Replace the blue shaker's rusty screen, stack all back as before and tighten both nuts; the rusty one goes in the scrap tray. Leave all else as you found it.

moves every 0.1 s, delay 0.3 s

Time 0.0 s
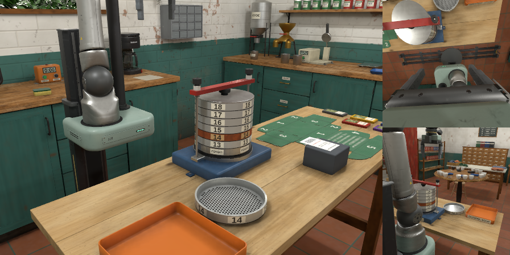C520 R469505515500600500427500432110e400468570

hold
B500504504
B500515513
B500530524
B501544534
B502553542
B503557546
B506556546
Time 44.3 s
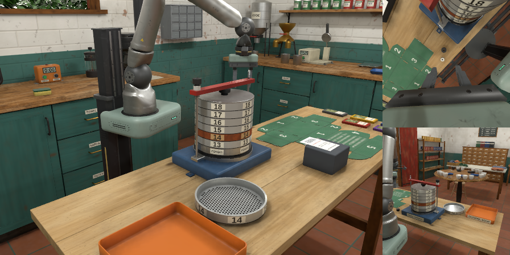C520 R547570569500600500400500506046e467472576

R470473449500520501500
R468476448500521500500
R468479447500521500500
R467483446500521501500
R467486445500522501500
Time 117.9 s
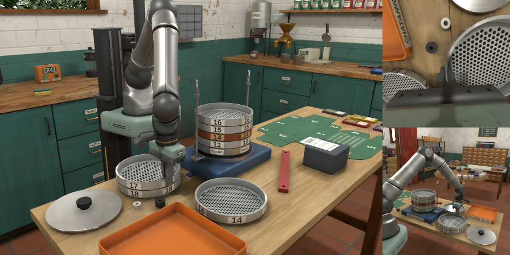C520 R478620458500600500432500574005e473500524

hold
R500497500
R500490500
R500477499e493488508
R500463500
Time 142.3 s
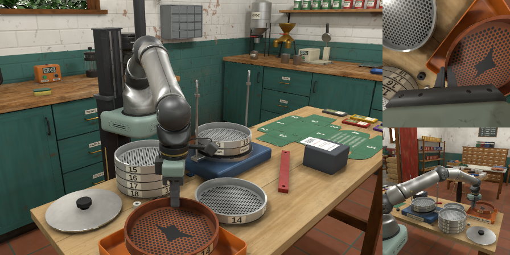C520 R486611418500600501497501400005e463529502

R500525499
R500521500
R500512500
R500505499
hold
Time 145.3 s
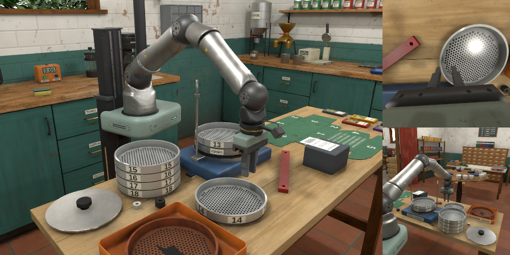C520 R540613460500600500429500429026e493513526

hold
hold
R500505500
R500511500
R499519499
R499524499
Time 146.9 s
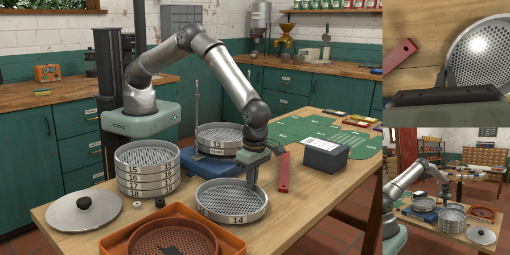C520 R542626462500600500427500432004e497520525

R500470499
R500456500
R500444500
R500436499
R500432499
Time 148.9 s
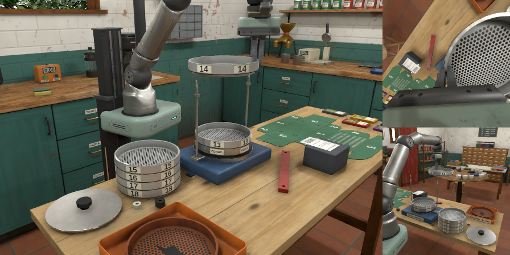C520 R544536486501600500400501501004e484486552

R502508527500524501500
R501513524500521501500
R501522515501512501500
R500533505501504501500
R499547500
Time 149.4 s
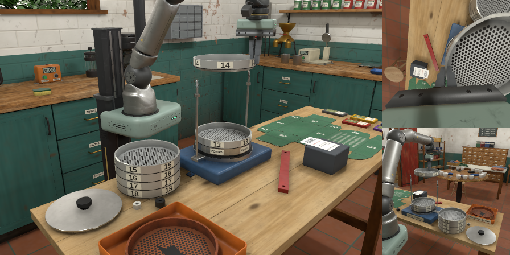C520 R545539501501600499412501547004e481480564

R499558500
R500564501
R499563500
R499555501
R499544501
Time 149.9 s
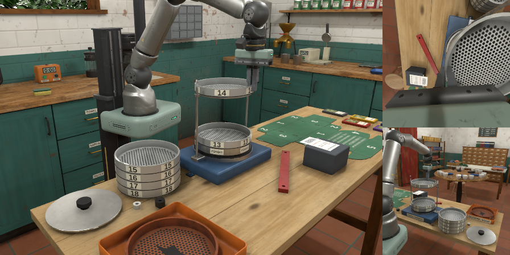C520 R545564503501600499415502553004e482480566

R499530500
R499517500
R500507501
R500501501
R499498501501500502500
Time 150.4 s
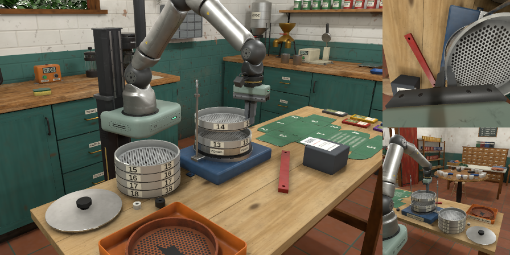C520 R545589503501600499415501553004e490486562

R499498500
R500499500
R500500500
R501505502501500501500
R502510503
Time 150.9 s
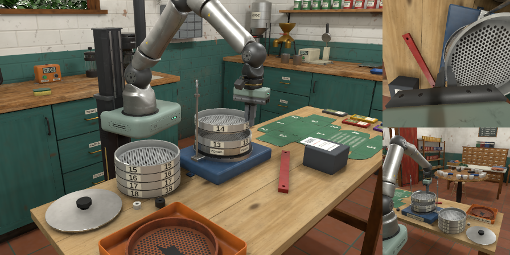C520 R545590503500600500415500553004e491487561

R501513502
R499513501
R499511500
R499508500
hold
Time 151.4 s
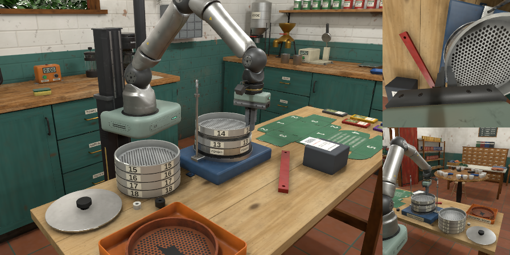C520 R546595504500600500415500553004e493489560

hold
hold
R500501500500500500522
hold
hold
hold
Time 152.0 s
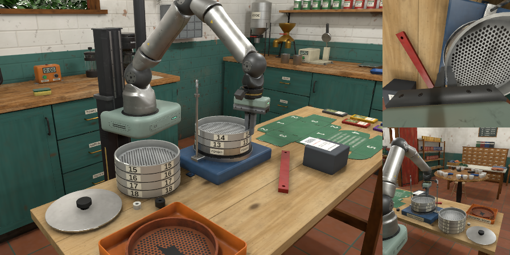C520 R546598504500600500415500553004e494490559

R500498500
R500492500
R499482500
R497466499
R494452496500501500500
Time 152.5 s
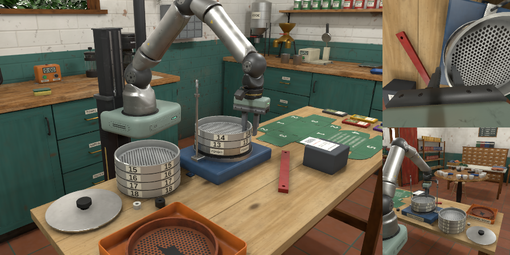C520 R546598504500600500415500553026e494490559

R484446488500502500500
R472447480500503500500
R460455472500504500500
R453466467500505500500
R448479463500506500500
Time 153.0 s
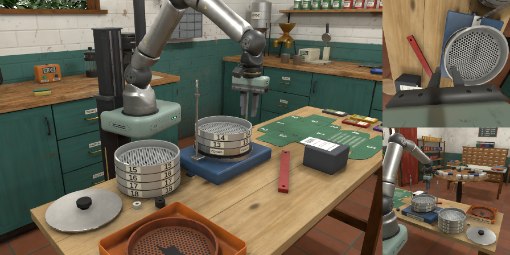C520 R542578502500600500416500554026e486483563

R445489462500506500500
R445498462500506501500
R445507462500507501500
R447517462500506500500
R448525464500506500500
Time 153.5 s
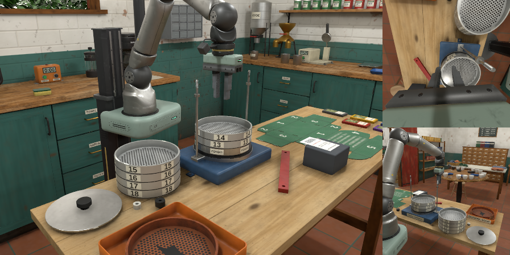C520 R516561483501600500422501562026e473478560

R454537468500505500500
R462546473500504500500
R473550481500503500500
R483549488499502500500
R492537495
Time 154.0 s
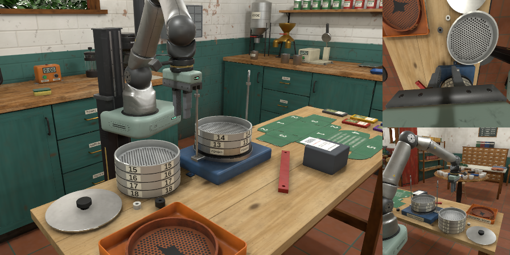C520 R487573464500600500429500571026e470482547

R498523499
R500510500
R500503500
hold
hold
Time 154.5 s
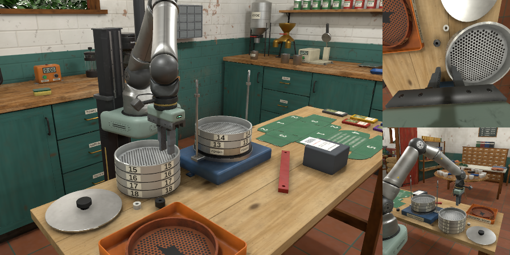C520 R478595458500600500432500573026e472490535

R500504500
R500510501
R500519501
R500524500
R500520499
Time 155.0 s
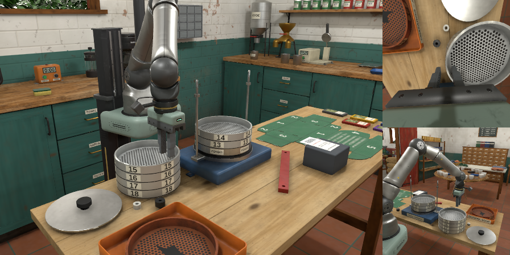C520 R478597458500600500432500573026e472490535

R500513500
R500506501
R500502500500500500474
hold
hold
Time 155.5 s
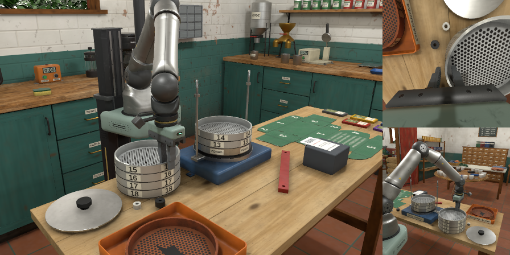C520 R478606458500600500432500573026e474494531

hold
R500499500
R500494500
R500487500
R500474501
R500461500502500501500
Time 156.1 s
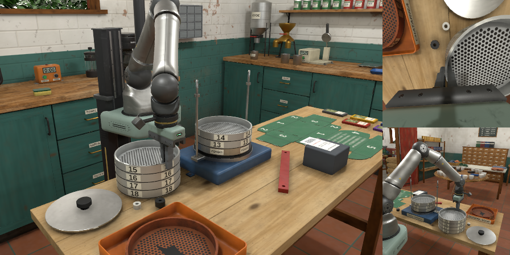C520 R478606458500600500432501573005e474494531

R500448500
R500440500
R500436500500500501500
R501436501
R506436503
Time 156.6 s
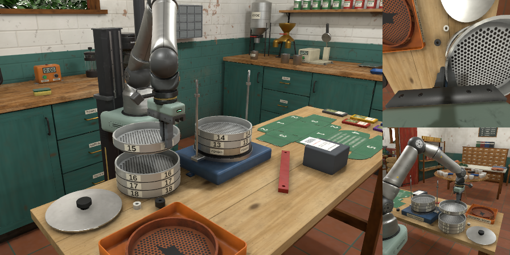C520 R479586458501600500432500573005e471488537

R511437507
R520441513
R528447519
R537457524
R545467529
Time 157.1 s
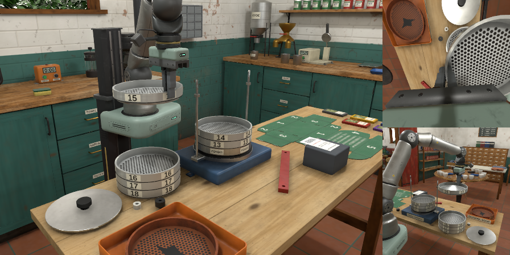C520 R482551460500600500432500573005e466480548

R550478533
R552487534
R553495534
R554502535
R552508535
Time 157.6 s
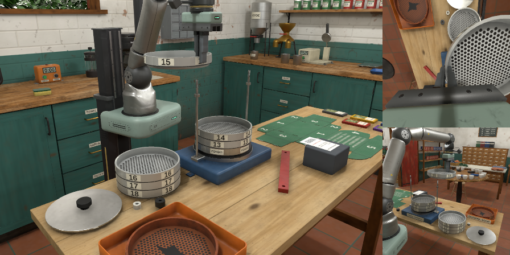C520 R505532475500600499432501573005e468477557

R549511533
R542513528
R533515522
R519521513
R508527505
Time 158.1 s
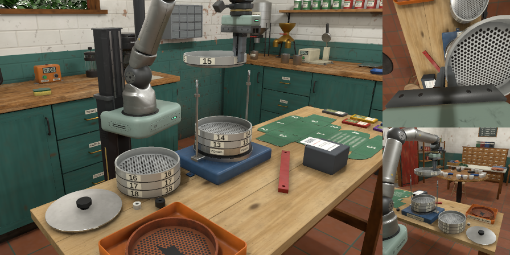C520 R534536494500600499432501573005e476478563

R501539501e509504501
R499550501
R499557501
R498558500
R499551500
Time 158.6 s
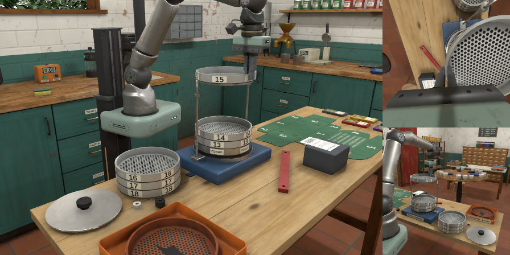C520 R542553498501600499432501573005e481480565

R499540501
R499527501
R499516501
R500506501
hold
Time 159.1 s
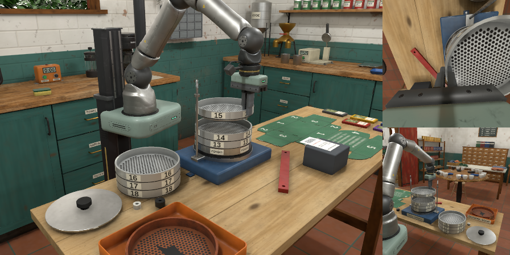C520 R541580498501600499432501573005e488484562

hold
R499504500
R498510500
R499514501
R499513501
R500510500501500502500
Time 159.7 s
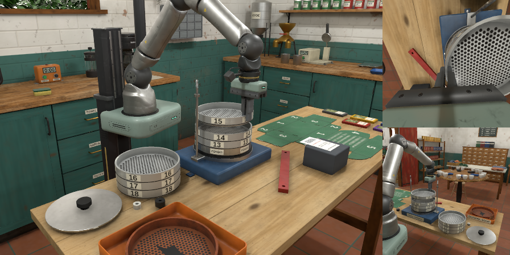C520 R541584498501600499432501573005e489486561

R499507500
R500504501
hold
hold
R499500500500501500521
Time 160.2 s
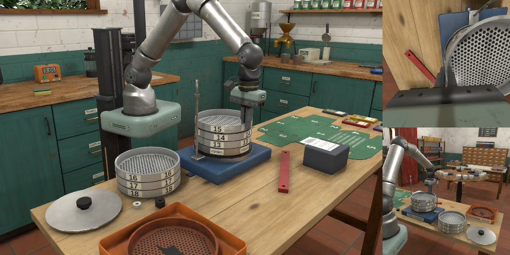C520 R541591498500600500432500573005e492488560

hold
R500501500500500500500
hold
R500499500
R500492500
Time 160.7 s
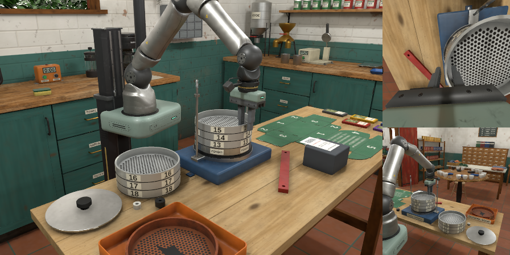C520 R541591499500600500432500574026e492488560

R499484499
R496470498
R492458495
R480452487
R469454479
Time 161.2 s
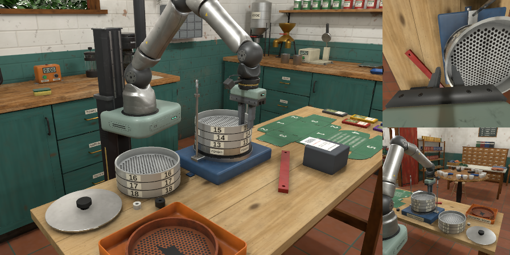C520 R541588498500600500432500573026e491487560

R458465472
R452477468
R448490466
R447501465
R447511465
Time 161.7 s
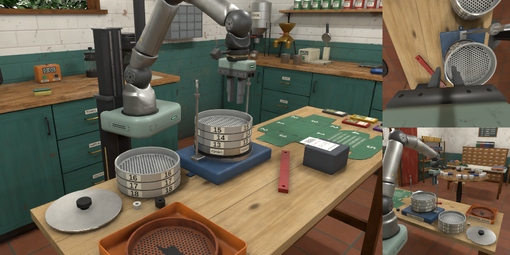C520 R528565490500600500432500573026e479480561

R449519467
R453528469
R456536471
R462544475
R469549480
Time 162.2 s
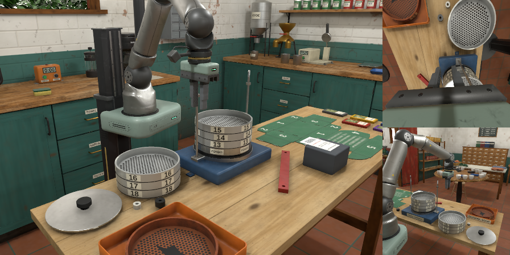C520 R499567471500600500432500573026e472480553

R479551486
R487547492
R494533496
R498520499
R500510501
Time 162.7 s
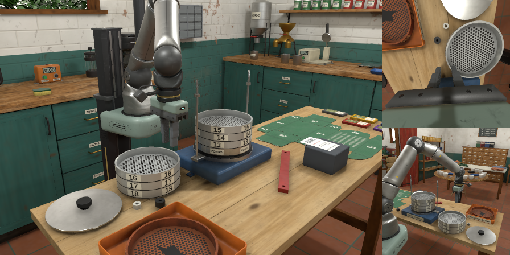C520 R480591459500600501432500573026e472489537

hold
R501499500
hold
hold
hold
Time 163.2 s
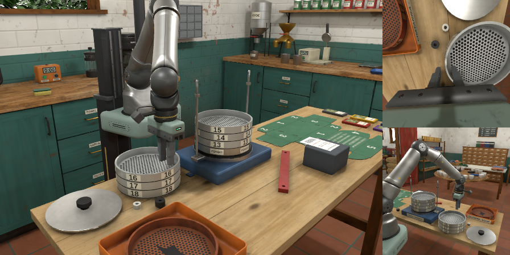C520 R478602458500600500432500573026e473493532

R500505500
R500511500
R500519500
R500523500
R500520500
R500514500
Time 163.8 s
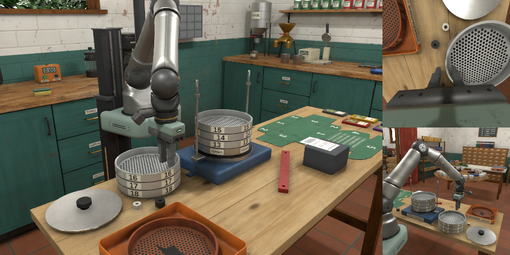C520 R478604458500600500432500573026e474494532

R500507500
R500502500500500500474
hold
hold
hold
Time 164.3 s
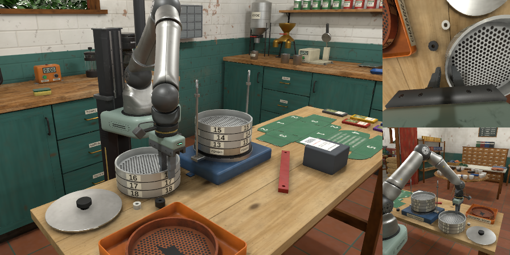C520 R478613458500600500432500573026e475498528

R500499500
R500494500
R500485500
R499472500
R500459500
R500446500
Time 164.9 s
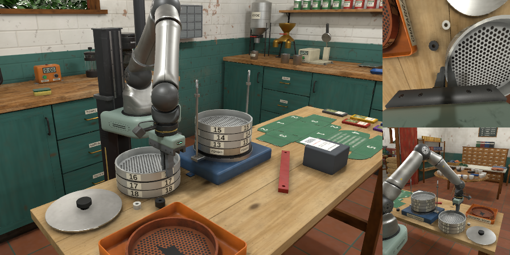C520 R478612458501600500432501573005e475497528

R500438500
R500434500
R500433500
R501433501
R503434502
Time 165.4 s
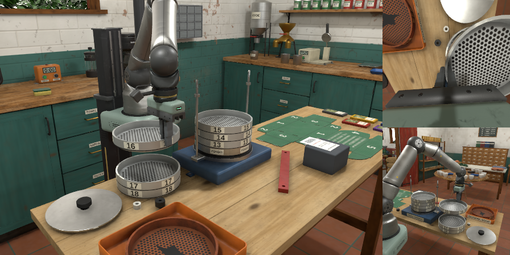C520 R478585458500600500432501574005e471488538

R508435505
R516437510
R527445517
R536453524
R545465530
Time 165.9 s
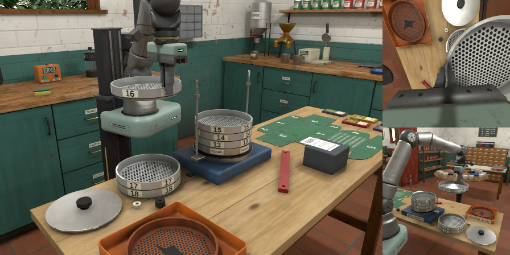C520 R481548459500600500432500574005e466480547

R551477533
R555490535
R555498536
R554505536
R554511536
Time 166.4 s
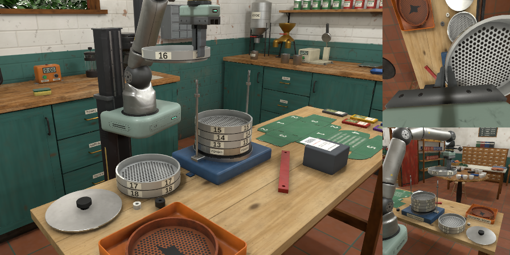C520 R504528474500600499432501574005e468477556

R550516533
R544518529
R532519522
R520521515
R509529507
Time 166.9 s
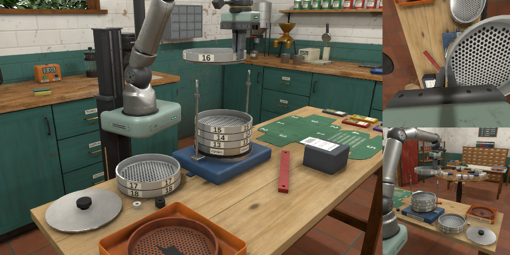C520 R534534493500600499432501574005e475478563

R502540502
R499552500
R499558500
R499553500
R499543500
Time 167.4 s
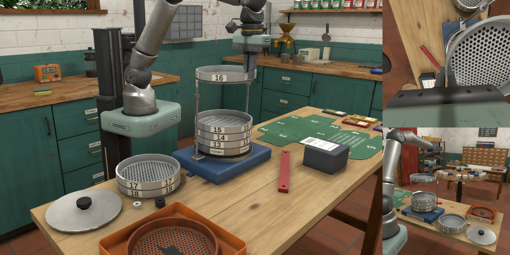C520 R542552498501600499432501574005e480479565

R499528501
R499517501
hold
R499501500
hold
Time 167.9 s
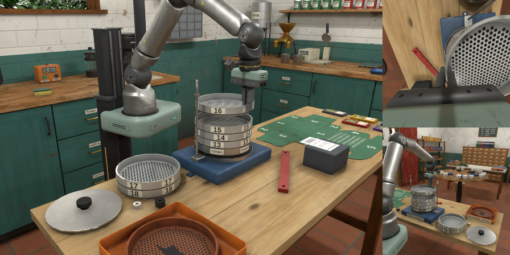C520 R541576498501600499432501573005e486483562

hold
R499504501
R499510502501500502500
R500514501
R500514500
R499511500
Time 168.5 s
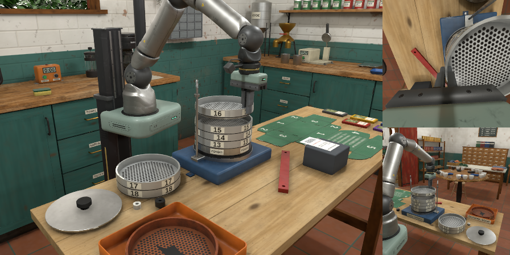C520 R541578498501600499432501573005e487484562

R499507501
R500503501
hold
hold
R499501500500500500521
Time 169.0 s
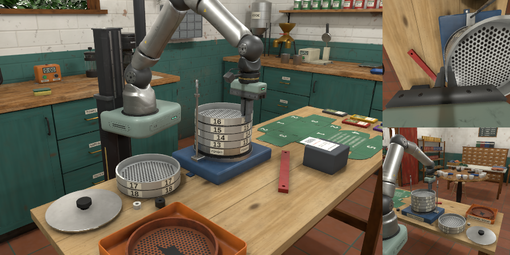C520 R541585499500600500432500573005e489486561

hold
R500500500
hold
R500499500
R500493500
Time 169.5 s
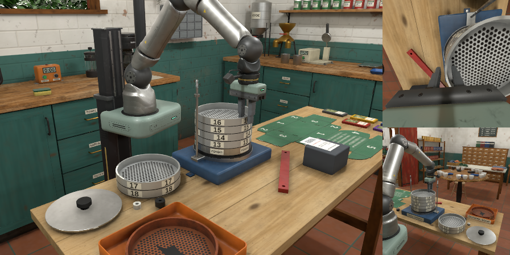C520 R541585499500600500432500573026e489486560

R500484500
R498473499
R493465495
R478467486
R464472476
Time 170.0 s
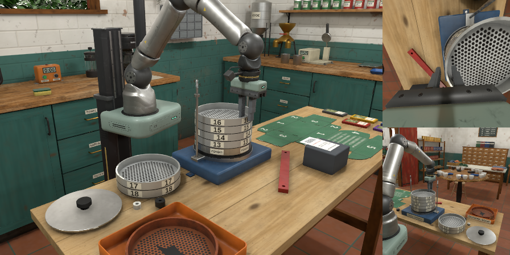C520 R541582499500600500432500573026e488485561

R453479469
R447486465
R445495463
R445503463
R446512464
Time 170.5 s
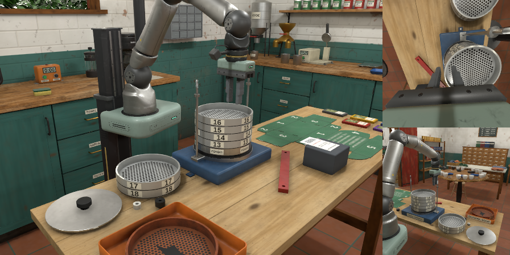C520 R526566489500600500432500573026e478480560

R448520466
R452532469
R457541472
R466550477
R475556483
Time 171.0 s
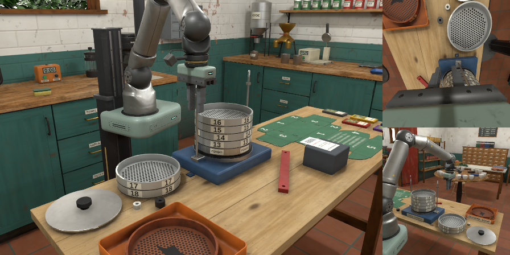C520 R496569469500600500432500573026e471481551

R485557490
R492551494
R496537498
R499523500
R500510500
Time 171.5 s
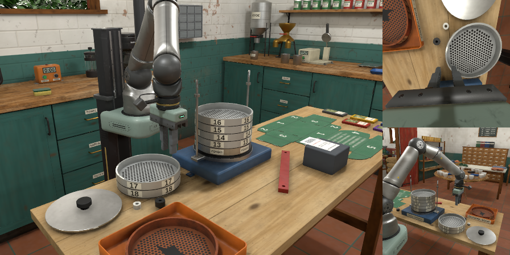C520 R479597458500600501432499573026e472491534

hold
hold
R500504500
R501510500
R501519500
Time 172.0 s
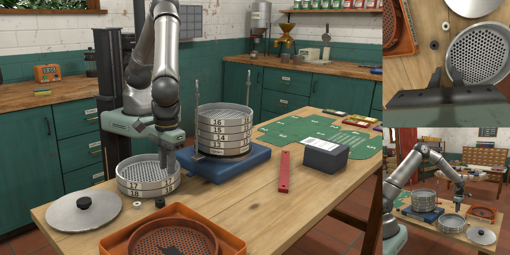C520 R478609458500600500432500573026e474495530

R500524501
R500520500
R500513500
R500506500
R499502501500500500474
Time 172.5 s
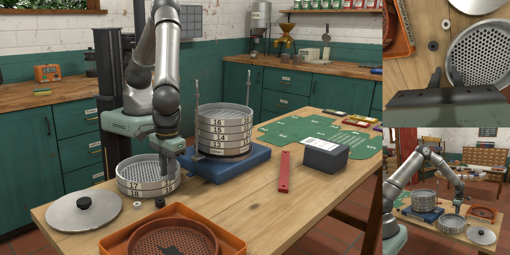C520 R479616458500600500432500573026e475499526

hold
R500500500
hold
R500499500
R500493499
